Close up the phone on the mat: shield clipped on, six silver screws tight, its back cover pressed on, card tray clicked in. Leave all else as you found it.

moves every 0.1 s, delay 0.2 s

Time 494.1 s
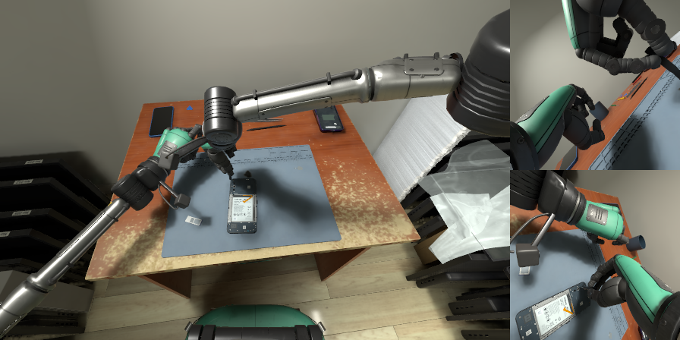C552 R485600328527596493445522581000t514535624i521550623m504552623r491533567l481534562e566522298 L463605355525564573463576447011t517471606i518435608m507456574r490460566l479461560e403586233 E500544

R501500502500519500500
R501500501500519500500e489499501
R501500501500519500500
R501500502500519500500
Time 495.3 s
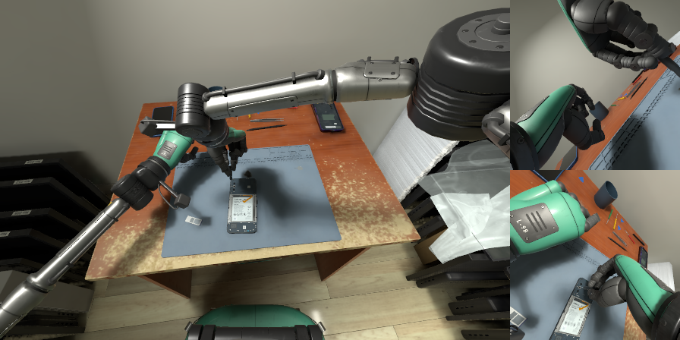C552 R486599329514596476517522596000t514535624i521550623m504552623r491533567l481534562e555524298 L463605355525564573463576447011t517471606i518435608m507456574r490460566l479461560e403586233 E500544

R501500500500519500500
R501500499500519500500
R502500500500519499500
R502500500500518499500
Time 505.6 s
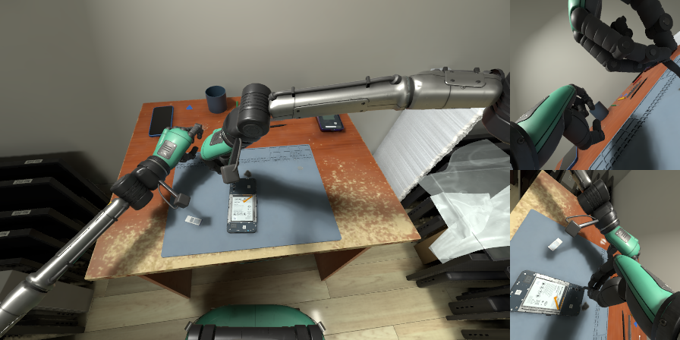C552 R485599326520597512407515532000t513535624i521550623m504552623r491533567l481534562e577525295 L463605355525564573463576447011t517471606i518435608m507456574r490460566l479461560e402585233 E500544

R500500501500518500500
R499500501500518500500
R499500500500518500500
R500500500500518500500e490498502
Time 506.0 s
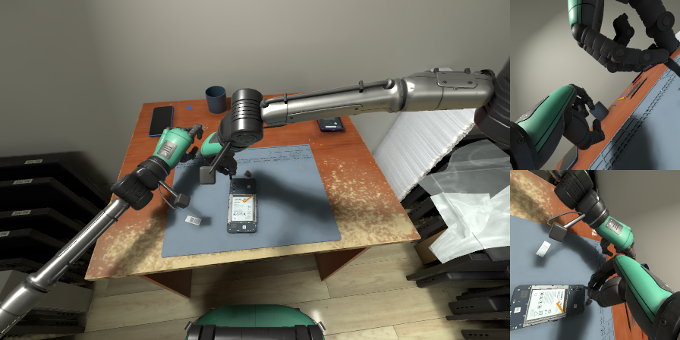C552 R485599326522597507418515555000t513535624i521550623m504552623r491533567l481534562e575526296 L463605355525564573463576447011t517471606i518435608m507456574r490460566l479461560e402586233 E500544

R500500500500515500500
R500500501500512500500
R500501500500507500500
hold
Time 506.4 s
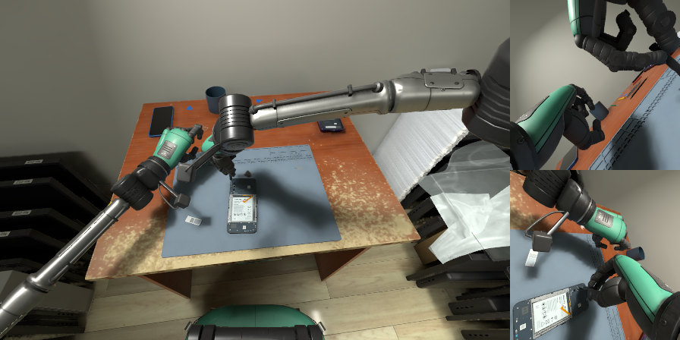C552 R485600326523597501434515573000t513535624i521550623m504552623r491533567l481534562e572526297 L463605355525564573463576447011t517471606i518435608m507456574r490460566l479461560e403586233 E500544

hold
hold
R500500500500504499500
R500500501500509500500
R500500501500514500500
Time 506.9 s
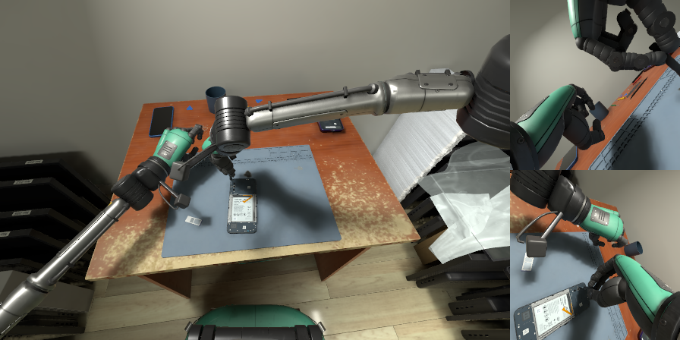C552 R485600326523597501436515575000t513535624i521550623m504552623r491533567l481534562e571526297 L463605355525564573463576447011t517471606i518435608m507456574r490460566l479461560e403586233 E500544

R500500501500517500500
R500500501500518500500
R500500501500518500500
R500500501500518500500e488500502
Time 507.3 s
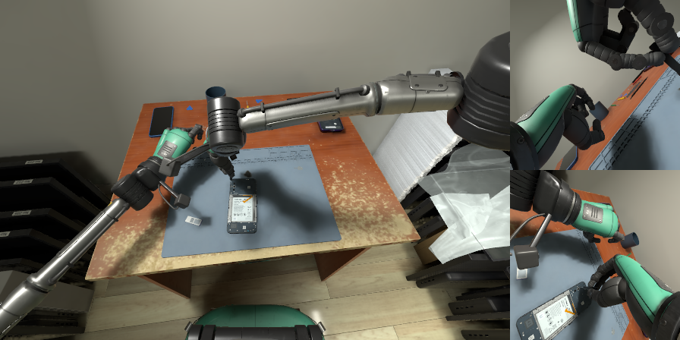C552 R485600327523597496452515586000t513535624i521550623m504552623r491533567l481534562e568527298 L463605355525564573463576447011t517471606i518435608m507456574r490460566l479461560e403586233 E500544

R500500501500518500500
R501500501500518499500
R501500501499519499500
R500500501500518500500
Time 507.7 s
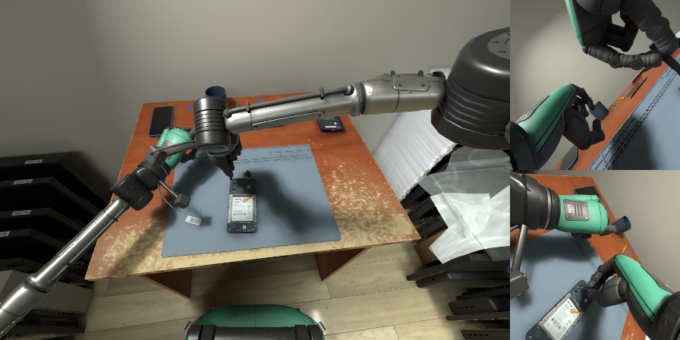C552 R485599327521597491475515596000t513535624i521550623m504552623r491533567l481534562e563527298 L463605355525564573463576447011t517471606i518435608m507456574r490460566l479461560e402586233 E500544

R500500501500518500500
R500501500500518500500
R501501500500518500500e488501500
R501500500500515500500
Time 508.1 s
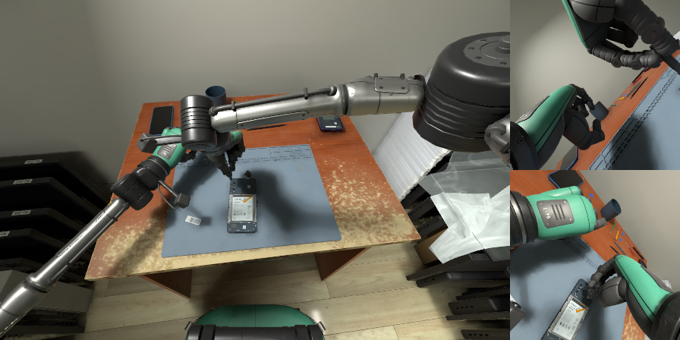C552 R485599327518597485504515599000t513535624i521550623m504552623r491533567l481534562e559529298 L463605355525564573463576447011t517471606i518435608m507456574r490460566l479461560e402585233 E500544

R501500501500512500500
R500500500500507500500
R500500500
hold
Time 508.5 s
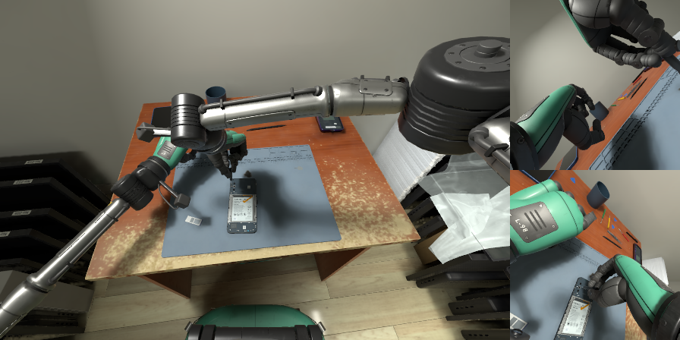C552 R486600327515597482521515597000t513535624i521550623m504552623r491533567l481534562e556530299 L463605355525564573463576447011t517471606i518435608m507456574r490460566l479461560e403586233 E500544

hold
R500500500500505500500
R501500500500510500500
R501500500500514500500
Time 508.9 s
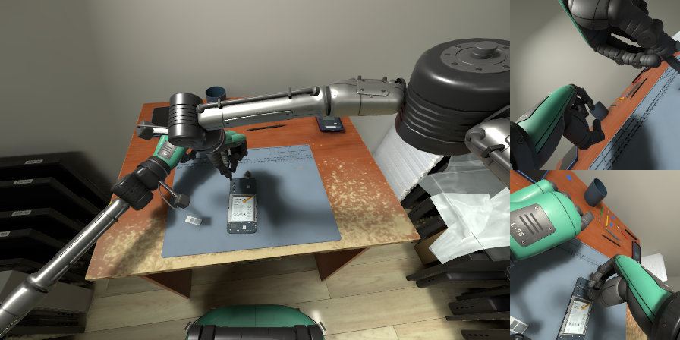C552 R486600327515597482523515596000t513535624i521550623m504552623r491533567l481534562e555530298 L463605355525564573463576447011t517471606i518435608m507456574r490460566l479461560e403586233 E500544

R501500500499517500500
R501501500499519500500
R501500500500520500500
R501500500500520499500e488503499
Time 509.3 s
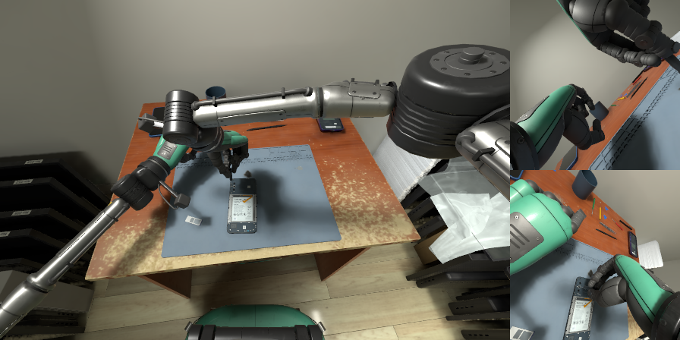C552 R486600327510597479541515590000t513535624i521550623m504552623r491533567l481534562e552532298 L463605355525564573463576447011t517471606i518435608m507456574r490460566l479461560e403586233 E500544

R501500500500519499500
R501500501500516500500
R500500500500513500500
R501500500
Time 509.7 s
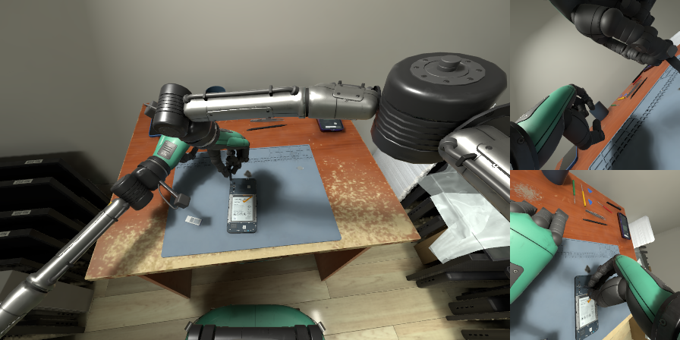C552 R486599327505597477564515576000t513535624i521550623m504552623r491533567l481534562e548533298 L462605355525564573463576447011t517471606i518435608m507456574r490460566l479461560e402586233 E500544

R500500499500503500500
hold
hold
hold
